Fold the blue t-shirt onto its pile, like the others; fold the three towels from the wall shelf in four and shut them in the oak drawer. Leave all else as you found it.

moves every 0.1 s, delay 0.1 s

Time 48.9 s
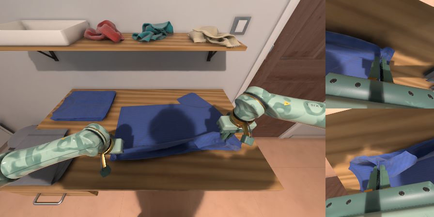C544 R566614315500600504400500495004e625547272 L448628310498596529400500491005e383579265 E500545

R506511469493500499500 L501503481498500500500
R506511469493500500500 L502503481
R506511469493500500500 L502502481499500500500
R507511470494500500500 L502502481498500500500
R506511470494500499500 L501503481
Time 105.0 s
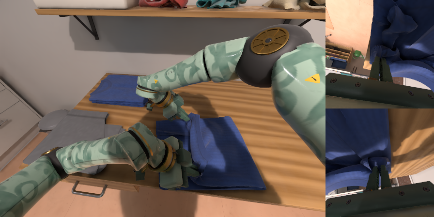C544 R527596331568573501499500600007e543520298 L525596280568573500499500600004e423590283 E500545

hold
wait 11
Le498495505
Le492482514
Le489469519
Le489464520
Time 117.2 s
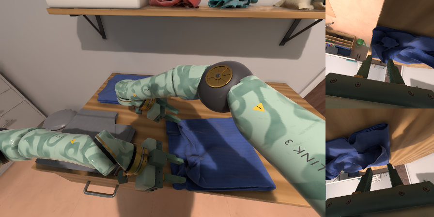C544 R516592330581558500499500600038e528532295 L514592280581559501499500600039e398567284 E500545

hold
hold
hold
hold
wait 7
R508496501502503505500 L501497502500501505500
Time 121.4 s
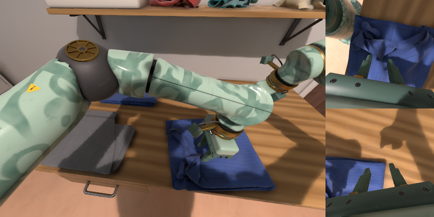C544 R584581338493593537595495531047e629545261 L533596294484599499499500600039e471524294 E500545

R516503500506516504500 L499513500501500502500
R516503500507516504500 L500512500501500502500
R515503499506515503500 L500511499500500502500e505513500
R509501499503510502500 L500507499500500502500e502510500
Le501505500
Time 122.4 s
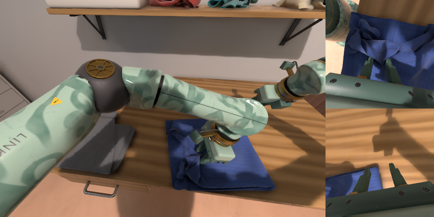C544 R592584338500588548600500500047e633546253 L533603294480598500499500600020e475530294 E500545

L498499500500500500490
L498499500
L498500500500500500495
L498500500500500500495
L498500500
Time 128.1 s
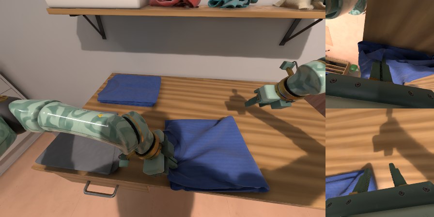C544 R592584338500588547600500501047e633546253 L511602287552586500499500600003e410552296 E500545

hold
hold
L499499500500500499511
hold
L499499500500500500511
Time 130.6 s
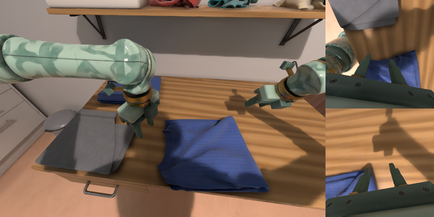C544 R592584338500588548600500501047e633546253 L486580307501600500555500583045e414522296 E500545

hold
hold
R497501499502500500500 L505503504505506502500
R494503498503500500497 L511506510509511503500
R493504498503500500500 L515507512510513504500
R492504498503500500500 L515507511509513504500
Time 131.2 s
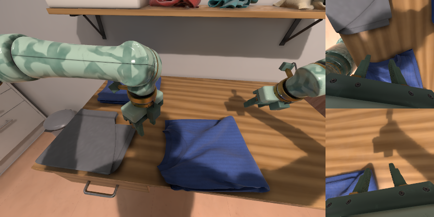C544 R591584337500587550600500501044e633547252 L488581310498600506563497578045e418522298 E500545

R492504497503500500500 L514507511509513504500
R493503497503500500500 L514507511510513504500
R492503498 L515507511510513504500
R492504498502500500500 L515506511510513504500
R492504498503500500500 L514506512510513504500
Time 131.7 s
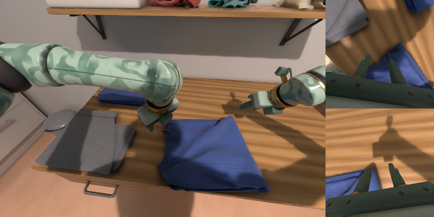C544 R587587337500584554600500500044e633548252 L496586316493597525580491559045e428525301 E500545

R493503497503500501500 L515506511510513503497
R493503498503500500500 L515506511510513503497
R492503498503500500500 L515506511510513504500
R492503498503500500500 L515507511510513504500
R493503497503500500500 L515506511510513504500
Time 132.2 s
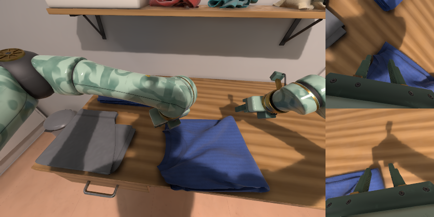C544 R583589336500581558600500500044e633549252 L504589323494590544593489535042e436530302 E500545

R493503497503499500500 L516505511510513504500
R492505498503499500500 L516507511510513504500
R492515499503500500500 L515515510508511504500
R492523498503500500500 L513521509507508505500
R493521498503500500500 L511519506505506504500
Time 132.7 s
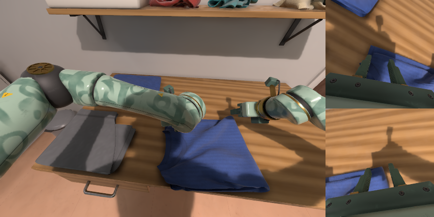C544 R579593335500578563600500501044e633552252 L513594329499581559599493511042e442537303 E500545

R495514499 L508513504504504503500
R496511499501500500500 L505510503503503502500
R495511500501500500500e500493505 L505510503503503502500
R496510500502500500500e500479509 L505509503503503502500
R499506499e501482505 L503505502
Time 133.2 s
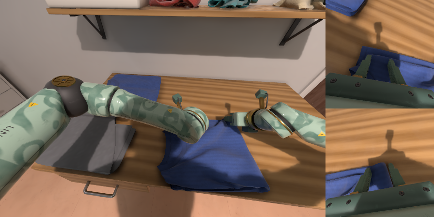C544 R576602334499576565600500501044e632554253 L517602332499576565600499502042e448544302 E500545

L501501500500501500500
hold
hold
hold
hold
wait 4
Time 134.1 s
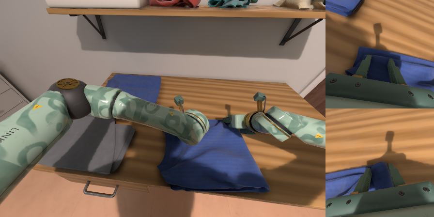C544 R576604334500575566600500501044e632549254 L518604332500575566600500501042e449545302 E500545

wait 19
R499503499500498500500 L499503499
R498507499500496500500 L499507500
R497509499500496500500 L499508500
R497509498500496500500 L499507500
R497509498500495500497 L499507500
R497509499500496500500 L499507500
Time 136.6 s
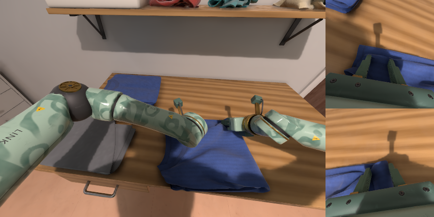C544 R575607334496575566600500506044e632550254 L518607333500575566600500501042e448547302 E500545

R498506499500498500490 L499506500
R500504499499499500500 L499505500
R501503500499500500509
hold
hold
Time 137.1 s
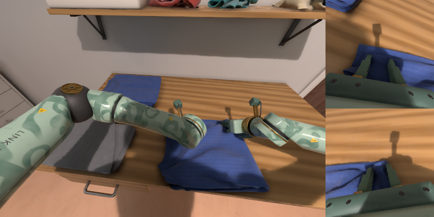C544 R574609334493575566599501510042e633551253 L518608333500575567600499501042e449548302 E500545

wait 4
L499504500
R500501500499500499490 L499503500499500501490
R499501500499500499490 L500503500499500501490
R498501500499500499495 L502503500499500501490
R498502500 L502503500
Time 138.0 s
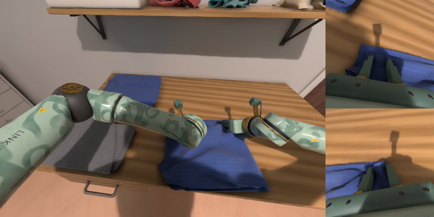C544 R574609334493575566599500510028e633551253 L518608333500575567600500501032e449548302 E500545

R498502500500500500490e499497503 L502503500499500500490
R498501500500500500490e499494504 L503503500499500500490
R498501500499500500493e498490507 L503503500499500500492
R497502501e498487509 L503503500
R498502501499500500493e497486509 L503503500500500500493
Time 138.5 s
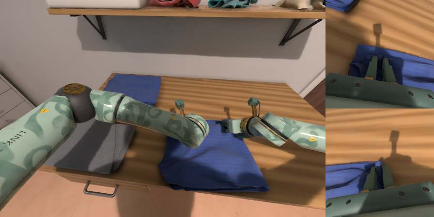C544 R572609334492575566599501511015e632548255 L520608333500575566600500501014e450548302 E500545

R499501500e498489506 L503503500500500500493
R498501500500500500494e498494505 L503503500
R498502500500500500494e498497504 L503503500
R498502500499500500495 L504503499
R499501500499500500495 L503503499
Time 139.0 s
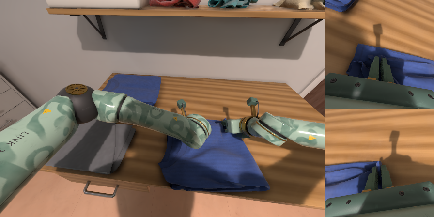C544 R571609334492575566599501511010e631544258 L521608333500574567600500501006e452548302 E500545

R499501501499500500495
hold
hold
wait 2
R500493498502500500500 L501495497500500500500
R501484495503500500500 L501487495502500500500
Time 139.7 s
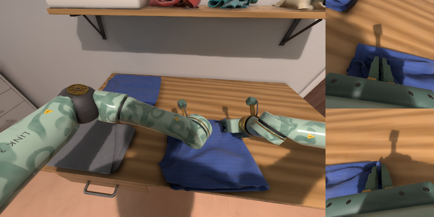C544 R571609334492576565599501511010e631543259 L521608333500574567600500501006e452548302 E500545

R501479494503500500500 L501481494503500500500
R500478494503500500500 L500479493503500500500
R500479494503500501500e503493491 L499480493503500500500
R500480494504500501500e503492491 L499481495504500500490
R500488496 L500488497
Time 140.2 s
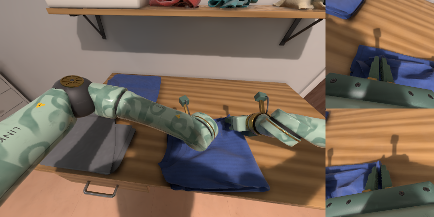C544 R571599331492572569599500511010e633541253 L521599330500571570600500500006e452542302 E500545

R500496498
hold
hold
hold
hold
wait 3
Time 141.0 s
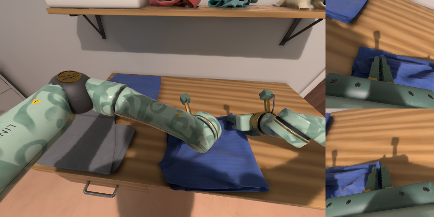C544 R571596330492570571599501511010e634540251 L521596329500570572600500501005e453540302 E500545

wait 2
R499506502499500499500 L499507502499500500500
R499514504497500499500 L499515504497500500500
R499517506497500500500 L500518506496500500500
R500516505497500500500 L500517505496500500500
R500515505497500499500 L500516504497500500500
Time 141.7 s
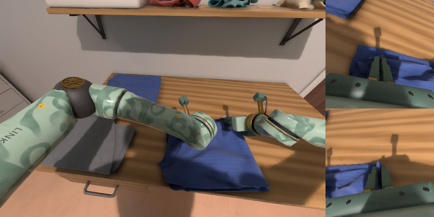C544 R571601332492573568599500511010e633540254 L521602331500573569600500501005e452543302 E500545

R499515504497500499500 L499516505497500500510
R499509503 L498510503498500500509
L497503500500500500517
L496500499
L495499500500500500520
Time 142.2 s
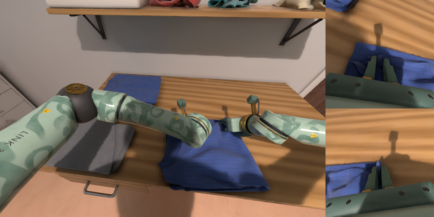C544 R571606334493575566599500511010e631542258 L520607333499575566600500501027e451548302 E500545

L496491500
L496485500500500500511
L495489500
L493496501500500500510
L492500502
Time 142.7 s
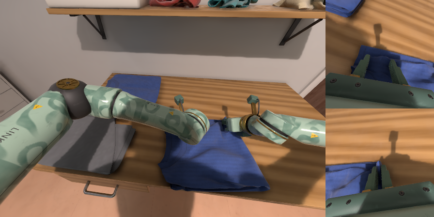C544 R571606334493575566599500511010e631542258 L518603333500575566600500501059e449545302 E500545

L493500501
L496500500
L498500500
hold
hold
hold
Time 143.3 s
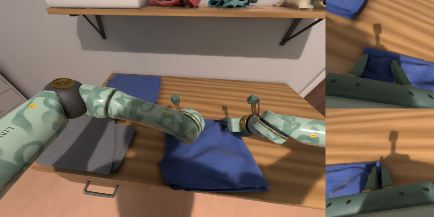C544 R571606333493575566599500511010e631542258 L515603334500575566600500501059e446545302 E500545

hold
L500503500500500499500
L500507500500500498500
L500509501500500498500
L500508502500500498500
L500508501500500498500
L500508500500500498500
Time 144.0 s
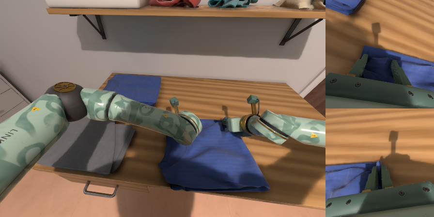C544 R571606333493575566599500511010e631542258 L515607334502575566600497501059e445547302 E500545

L500505500
hold
hold
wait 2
L502504500499500500490
L503504501499500500490
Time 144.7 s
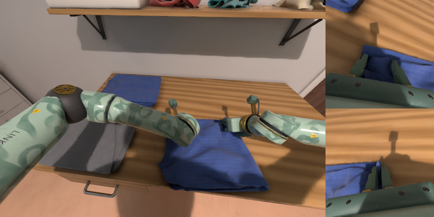C544 R571606334493575566599500511010e631542259 L516608335503575567600495501059e444549302 E500545

L504504500499500501490
L504504500499500501490
L504504500499500500490
L503504500499500500490
L503504500
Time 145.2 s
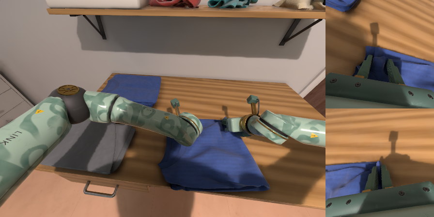C544 R571606334493575566599500511010e631542258 L518608335504575566600495501031e446549302 E500545

L503504500499500501490
L504504500499500501490
L504504499499500501490
L504504499499500500490
L504504500499500500492
